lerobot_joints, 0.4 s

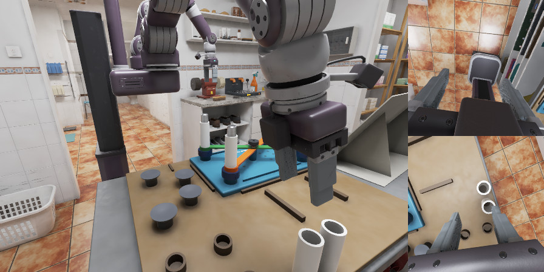R joints 89 59 14 58 20 48 86, 127 -723 1033, 26 -3 -97, -15 -99 -1, 54. L joints -1 18 25 99 0 39 1, 438 179 1137, 0 0 -100, 0 -100 0, 94. Torso joints 883. Base. Camera -108 -884 1192, 40 86 -32, 90 -43 -2
{"right_j1.pos": 89.0, "right_j2.pos": 59.0, "right_j3.pos": 13.6, "right_j4.pos": 58.4, "right_j5.pos": 20.0, "right_j6.pos": 48.3, "right_j7.pos": 86.4, "right_grip.pos": 58, "left_j1.pos": -1.1, "left_j2.pos": 17.8, "left_j3.pos": 25.0, "left_j4.pos": 98.6, "left_j5.pos": 0.1, "left_j6.pos": 38.7, "left_j7.pos": 1.0, "left_grip.pos": 100, "t1.pos": 882.9, "forward.pos": 0.0, "left.pos": 0.0, "turn_left.pos": 0.0}

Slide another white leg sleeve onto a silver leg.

{"right_j1.pos": 92.4, "right_j2.pos": 67.5, "right_j3.pos": 14.9, "right_j4.pos": 52.0, "right_j5.pos": 36.1, "right_j6.pos": 42.1, "right_j7.pos": 83.8, "right_grip.pos": 58, "left_j1.pos": -1.0, "left_j2.pos": 17.8, "left_j3.pos": 25.0, "left_j4.pos": 98.6, "left_j5.pos": 0.1, "left_j6.pos": 38.6, "left_j7.pos": 0.9, "left_grip.pos": 100, "t1.pos": 882.9, "forward.pos": 0.0, "left.pos": 0.0, "turn_left.pos": 0.0}
